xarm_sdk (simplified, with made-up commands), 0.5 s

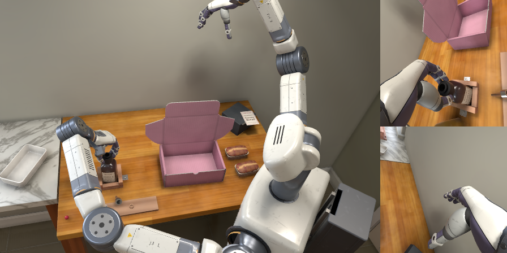R 495 -380 1355, 0 0 -100, 100 0 0, 96, tips 15 -12 123, 21 106 124, 4 106 125, -13 107 122, -28 104 102. L 638 65 986, 1 3 -100, 13 99 3, 29, tips 16 -24 125, 24 -68 125, 6 -67 125, -10 -43 56, -22 -42 51. Base. Camera 60 585 1900, 32 -64 -70, -85 -52 9
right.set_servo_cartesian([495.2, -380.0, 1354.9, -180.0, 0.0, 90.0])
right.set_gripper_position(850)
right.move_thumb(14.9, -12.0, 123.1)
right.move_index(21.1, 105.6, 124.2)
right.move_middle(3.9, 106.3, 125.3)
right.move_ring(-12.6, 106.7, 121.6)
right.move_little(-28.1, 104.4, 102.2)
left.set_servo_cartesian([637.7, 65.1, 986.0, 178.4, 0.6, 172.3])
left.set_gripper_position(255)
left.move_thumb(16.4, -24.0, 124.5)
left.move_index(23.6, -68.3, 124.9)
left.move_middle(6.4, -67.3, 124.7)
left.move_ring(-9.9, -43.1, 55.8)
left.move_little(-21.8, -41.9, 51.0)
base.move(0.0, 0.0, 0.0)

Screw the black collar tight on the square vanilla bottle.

right.set_servo_cartesian([495.0, -381.0, 1354.6, -180.0, 0.0, 90.0])
left.set_servo_cartesian([636.0, 63.9, 986.1, 178.2, -0.1, 157.8])
left.set_gripper_position(124)
left.move_thumb(16.3, -38.3, 120.6)
left.move_index(22.7, -61.3, 123.3)
left.move_middle(6.3, -62.0, 123.0)
left.move_ring(-10.0, -43.4, 55.6)
left.move_little(-21.1, -41.0, 51.7)
base.move(-0.1, -0.2, 0.0)
